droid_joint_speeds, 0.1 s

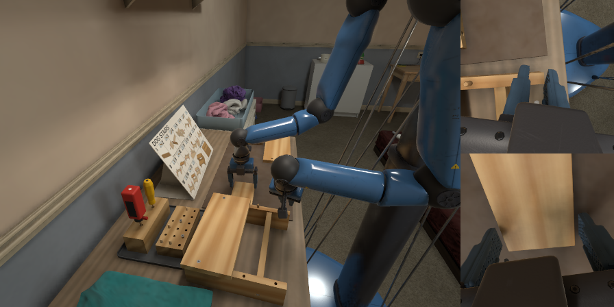R joints -18 6 73 2 -84 -72, 420 -100 41, -9 0 -100, 100 0 -9, 94. L joints -10 -24 114 30 -93 -96, 249 75 138, -14 -48 -87, -96 28 0, 20. Torso joints 833. Base. Camera 325 693 681, 16 -84 -52, -98 -19 0

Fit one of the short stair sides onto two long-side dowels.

[-0.02, -0.02, -0.05, 0.00, 0.07, 0.01, 0.00, 0.00, 0.00, 0.00, 0.00, 0.00, 0.00, 0.79, 0.000, 0.000, 0.000, 0.00]
